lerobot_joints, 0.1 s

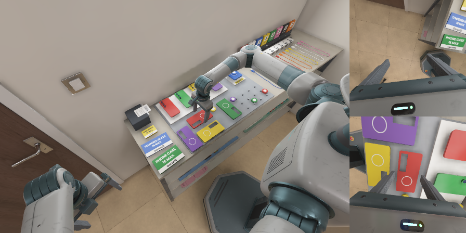R joints 77 38 -85 117 -101 92 -172, 523 -153 44, 0 0 -100, 94 -34 0, 89. L joints -29 126 22 101 119 -74 23, 541 482 252, 0 0 -100, 0 -100 0, 128. Torso joints 722. Base. Camera 270 375 866, 38 -43 -82, -81 -59 -6
{"right_j1.pos": 76.8, "right_j2.pos": 37.8, "right_j3.pos": -84.8, "right_j4.pos": 116.9, "right_j5.pos": -101.0, "right_j6.pos": 92.2, "right_j7.pos": -171.8, "right_grip.pos": 69, "left_j1.pos": -29.1, "left_j2.pos": 125.6, "left_j3.pos": 22.3, "left_j4.pos": 100.7, "left_j5.pos": 119.0, "left_j6.pos": -74.1, "left_j7.pos": 22.5, "left_grip.pos": 100, "t1.pos": 722.1, "forward.pos": 0.0, "left.pos": 0.0, "turn_left.pos": 0.0}

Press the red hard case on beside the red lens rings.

{"right_j1.pos": 76.6, "right_j2.pos": 37.8, "right_j3.pos": -85.1, "right_j4.pos": 116.7, "right_j5.pos": -101.3, "right_j6.pos": 91.8, "right_j7.pos": -172.0, "right_grip.pos": 69, "left_j1.pos": -29.1, "left_j2.pos": 125.6, "left_j3.pos": 22.3, "left_j4.pos": 100.7, "left_j5.pos": 119.0, "left_j6.pos": -74.1, "left_j7.pos": 22.5, "left_grip.pos": 100, "t1.pos": 722.1, "forward.pos": 0.0, "left.pos": 0.0, "turn_left.pos": 0.0}
